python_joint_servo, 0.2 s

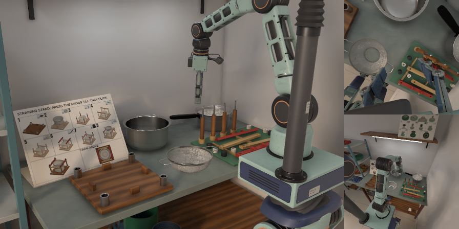R joints 5 18 5 98 -5 58 -45, 529 -17 1127, 9 -5 -99, 73 -68 10, 84. Torso joints 424. Base. Camera -655 961 1551, 77 -55 -32, -58 -82 1
arm.servo_j([0.082, 0.314, 0.090, 1.718, -0.086, 1.018, -0.782])
arm.gripper.move(0.084)
torso.move(0.424)
base.move(0.000, 0.000, 0.000)

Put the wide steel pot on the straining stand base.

arm.servo_j([0.056, 0.391, 0.125, 1.688, -0.116, 0.954, -0.864])
arm.gripper.move(0.074)
